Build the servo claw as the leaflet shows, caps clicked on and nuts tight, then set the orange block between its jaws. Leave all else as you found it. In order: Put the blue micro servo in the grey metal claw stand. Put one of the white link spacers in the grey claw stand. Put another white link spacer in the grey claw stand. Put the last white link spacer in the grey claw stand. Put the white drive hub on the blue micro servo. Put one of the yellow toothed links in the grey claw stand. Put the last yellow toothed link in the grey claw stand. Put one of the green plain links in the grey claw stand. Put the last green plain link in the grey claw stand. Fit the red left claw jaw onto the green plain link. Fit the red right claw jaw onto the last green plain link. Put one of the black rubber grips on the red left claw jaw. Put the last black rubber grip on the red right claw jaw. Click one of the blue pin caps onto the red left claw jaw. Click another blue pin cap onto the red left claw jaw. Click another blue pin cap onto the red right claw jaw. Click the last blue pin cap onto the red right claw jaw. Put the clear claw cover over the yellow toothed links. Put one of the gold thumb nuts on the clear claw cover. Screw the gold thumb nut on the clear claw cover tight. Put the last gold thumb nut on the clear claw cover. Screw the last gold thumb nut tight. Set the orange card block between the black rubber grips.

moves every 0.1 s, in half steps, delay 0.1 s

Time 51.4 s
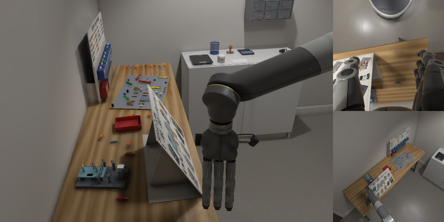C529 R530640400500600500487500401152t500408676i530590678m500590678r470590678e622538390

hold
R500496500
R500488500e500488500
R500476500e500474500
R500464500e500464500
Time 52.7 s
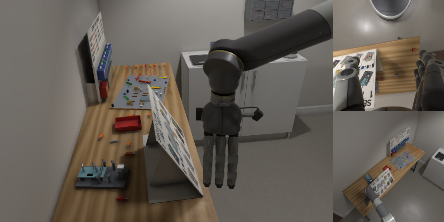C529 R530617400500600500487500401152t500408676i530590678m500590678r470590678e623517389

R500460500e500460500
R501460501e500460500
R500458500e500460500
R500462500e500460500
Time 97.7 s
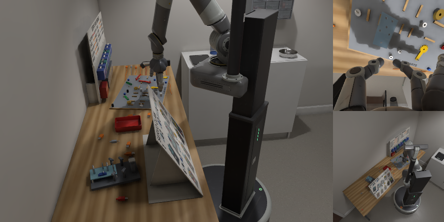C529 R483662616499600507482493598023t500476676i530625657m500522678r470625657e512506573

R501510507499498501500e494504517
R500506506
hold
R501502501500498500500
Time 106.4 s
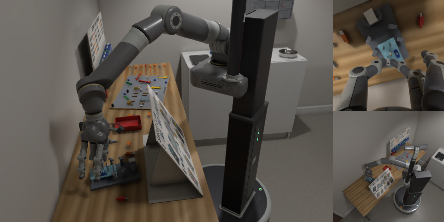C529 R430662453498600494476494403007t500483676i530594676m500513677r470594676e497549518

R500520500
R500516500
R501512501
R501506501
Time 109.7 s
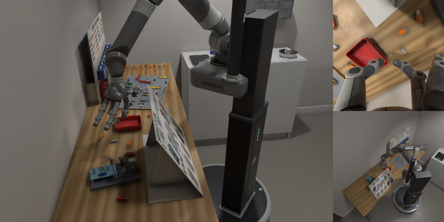C529 R440658527496600494445492417023t500476676i530622660m500522678r470625657e504516553

R514508610501516499500e506486538
R514506610501514499500
R515506611501514499500
R514508610500514500500
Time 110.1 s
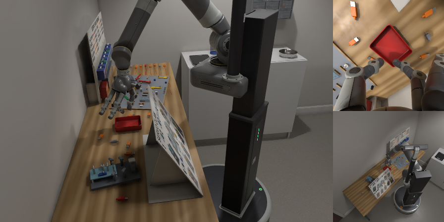C529 R442659551496600495436493423023t500476676i530622660m500522678r470625657e505512563

R514508610500516500500
R514508610501516499500
R514508610503514500500
R514508610501514501500
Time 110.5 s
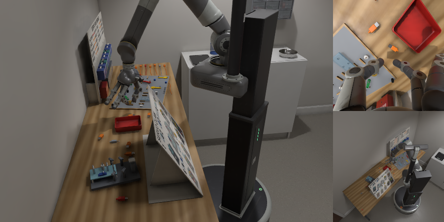C529 R446661579495600495427493432023t500476676i530622660m500522678r470625657e505511578

R515506611500516500500
R515506611500516500500
R514508610501514499500e498508545
R514508610501514499500e498510545
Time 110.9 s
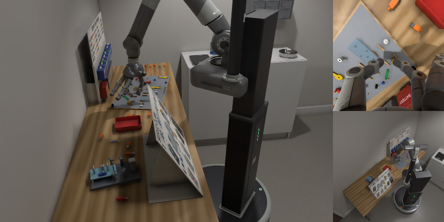C529 R449663600494600496420493440023t500476676i530622660m500522678r470625657e506511588

R514508607500514500500e499512550
R514508607500514500500
R513506597500514500500
R510504578501512501500
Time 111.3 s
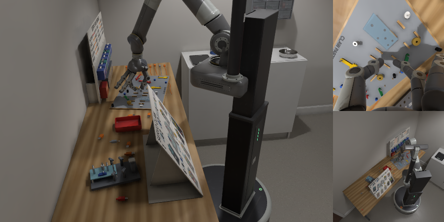C529 R451665624495600496414493449023t500476676i530622660m500522678r470625657e505514599

R509504557503508500500
R504502537501504499500
R503500521500502500500
R501500513
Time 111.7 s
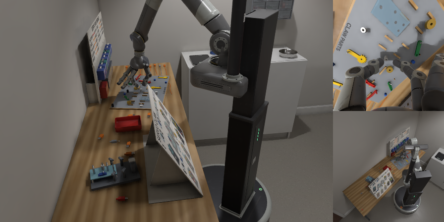C529 R453665635495600497412494454023t500476676i530622660m500522678r470625657e506516605

R501500507501502501500
hold
R500500500
hold
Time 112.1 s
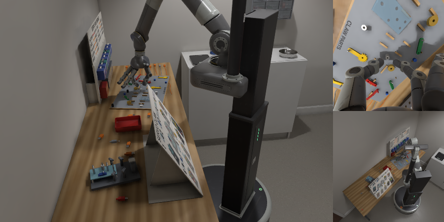C529 R453665637494600497411493454023t500476676i530622660m500522678r470625657e506517606

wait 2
R500512500
R500524500
R499532501
R499532501
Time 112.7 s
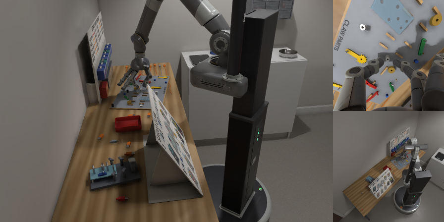C529 R453669637494600497411493454023t500476676i530622660m500522678r470625657e504518607

R501526501
R503516500
R501508499
hold
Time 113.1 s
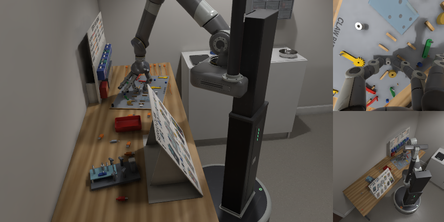C529 R453674637494600497411493455023t500476676i530622660m500522678r470625657e502522609

hold
Rt500504500i500503497m500496500
R500502500m500495500
Rt500504500
Rt500504500m500495500
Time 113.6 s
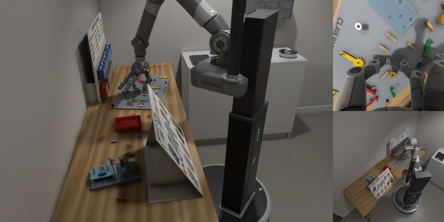C529 R453674637494600497411493454017t500478676i530621660m500519678r470625657e502522609

Rt500504500m500495500
Rt500504500m500495500
Rt500504500m500495500
Rt500501500m500497499
Rt500504498i500501499m500492496r500498502
